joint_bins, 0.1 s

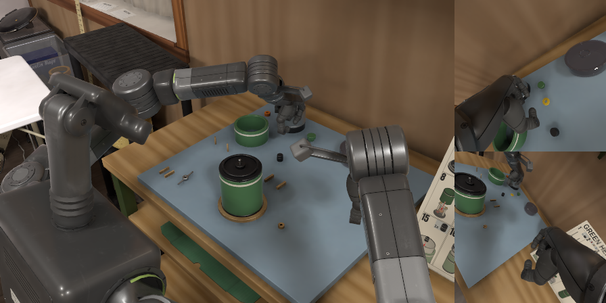R joints 133 71 -82 111 -76 85 -162, 450 -282 185, -1 0 -100, 88 48 -1, 16, tips 17 25 106, 17 69 108, 6 44 74, -10 40 66, -21 39 59. L joints 114 17 -87 69 65 -83 63, 684 75 78, -1 0 -100, -98 -19 1, 15, tips 17 -26 107, 17 -68 108, 7 -43 74, -10 -40 66, -22 -39 60. Torso joints 150. Base. Camera -84 -587 745, 52 62 -59, 74 -67 -6

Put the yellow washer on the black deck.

128 128 128 128 128 128 128 43 128 128 128 128 128 128 128 128 128 128 128 128 128 128 128 128 121 124 119 127 124 139 39 128 128 128 128 128 128 128 128 128 128 128 128 128 128 128 128 128 128 128
